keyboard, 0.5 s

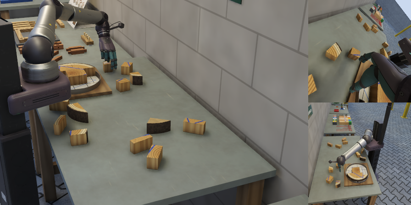R -214 786 2087, 1 100 0, 35 0 -94, 91, tips 15 -6 125, 24 100 125, 6 100 125, -10 40 66, -21 39 60. Base. Camera 892, 0 44 90, 100 -1 0

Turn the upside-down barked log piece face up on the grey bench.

> d10 r1 s18 e1 x17 thumb 0 10 0 index 0 -12 0 middle 0 -12 0 B 1 0 0.0
